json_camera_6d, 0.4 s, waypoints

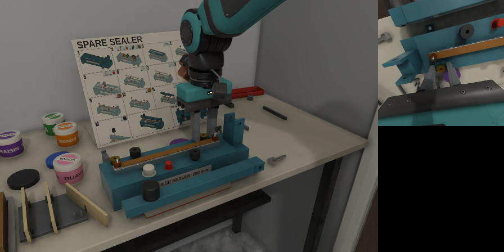R 33 18 669, 0 89 45, -87 22 -43, 28. Camera 379, 0 -89 -45
{"arm": {"position": [0.033, 0.018, 0.669], "rotation": [0.485, 0.397, -0.779, -0.875, 0.218, -0.433], "gripper": 0.028}}

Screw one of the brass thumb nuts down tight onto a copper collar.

{"arm": {"position": [0.033, 0.018, 0.670], "rotation": [0.485, 0.398, -0.779, -0.875, 0.217, -0.433], "gripper": 0.000}}
